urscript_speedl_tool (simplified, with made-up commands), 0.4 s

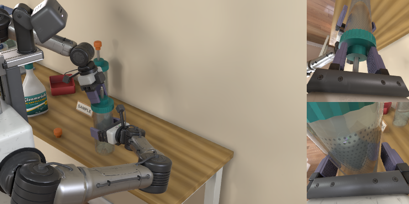R -184 950 1421, -73 14 67, 67 1 74, 94. L -198 817 1427, 30 94 -13, 39 0 92, 45. Base. Camera 1061, 1 51 86, 100 -1 0

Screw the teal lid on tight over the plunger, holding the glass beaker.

right: speedl(in_tool([0.000, 0.000, 0.000, 0.00, 0.02, -0.01]), a=5)
right: rq_move(103)
left: speedl(in_tool([0.006, 0.000, 0.018, 0.01, 0.01, 0.04]), a=5)
left: rq_move(148)
set_base([0.000, 0.000, 0.000])
